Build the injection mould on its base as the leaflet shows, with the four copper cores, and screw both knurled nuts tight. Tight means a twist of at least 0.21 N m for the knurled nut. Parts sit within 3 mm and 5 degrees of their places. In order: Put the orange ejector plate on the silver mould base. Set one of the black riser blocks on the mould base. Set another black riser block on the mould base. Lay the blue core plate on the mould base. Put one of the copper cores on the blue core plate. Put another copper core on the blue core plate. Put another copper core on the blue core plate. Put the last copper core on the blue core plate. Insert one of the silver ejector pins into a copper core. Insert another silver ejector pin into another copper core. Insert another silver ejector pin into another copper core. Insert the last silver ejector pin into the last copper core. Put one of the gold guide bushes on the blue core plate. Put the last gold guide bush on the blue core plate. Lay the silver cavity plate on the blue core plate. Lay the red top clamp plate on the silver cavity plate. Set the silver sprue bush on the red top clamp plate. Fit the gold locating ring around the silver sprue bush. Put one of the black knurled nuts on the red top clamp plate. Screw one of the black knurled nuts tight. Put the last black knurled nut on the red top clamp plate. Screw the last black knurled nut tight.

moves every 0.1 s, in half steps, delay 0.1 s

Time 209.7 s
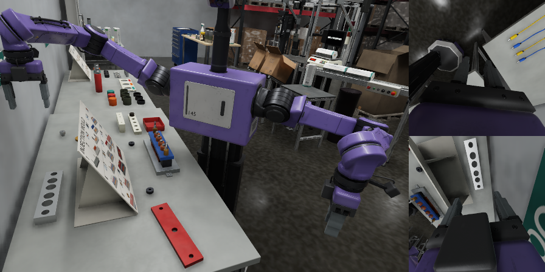C526 R377573436501600500406501466076e397533517 L588614373500600501459500409035e637576440

hold
hold
hold
Re507488499
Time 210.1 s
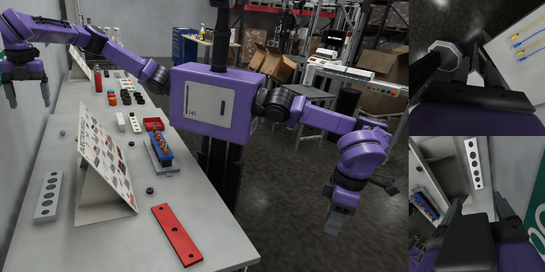C526 R378573437500600500406500466076e397533517 L588614373500600500459500409035e637576440

Re520468499
Re534448498
Re545436494
R502498499e554430489
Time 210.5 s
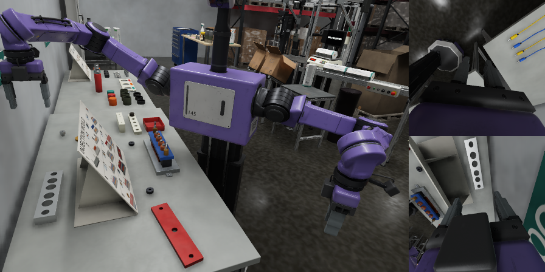C526 R378573437501600500406501466076e401527517 L588614373500600500459500409035e637576440

Re560430484
Re566432476
Re572436471
Re574440464
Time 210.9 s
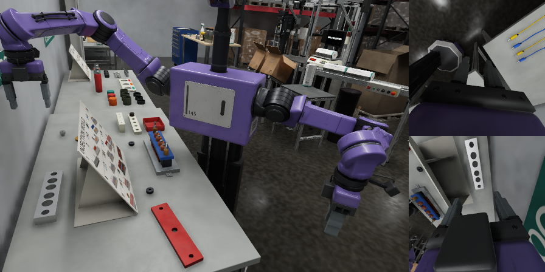C526 R378574437501600500406501466076e410517514 L588614373500600500459500409035e637576440

Re570450463
hold
R498498501
hold
